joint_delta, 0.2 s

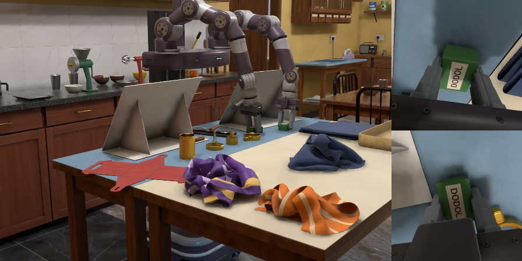R joints -13 57 42 65 47 17 -112, 451 -49 822, 3 22 -98, 99 -16 -1, 43. L joints -5 75 13 69 33 24 -109, 522 102 824, 3 -22 -97, 99 12 0, 43. Torso joints 839. Base. Camera 1600 -1723 1256, -65 73 -21, 75 67 -1

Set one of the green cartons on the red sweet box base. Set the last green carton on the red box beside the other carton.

R497474472539462506541493 L506447506541491507504493 B500500500
